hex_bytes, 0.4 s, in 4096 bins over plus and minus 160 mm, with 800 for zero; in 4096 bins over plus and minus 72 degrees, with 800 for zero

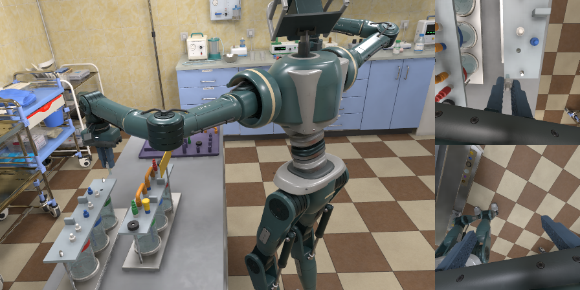R 409 391 1498, 0 100 0, 78 0 63, 110. L -384 513 896, 0 100 0, -97 0 24, 14. Base. Camera 731, -3 46 89, 100 5 0

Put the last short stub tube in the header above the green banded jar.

800800800800800800000A168838BC7FE80581EE95800800800
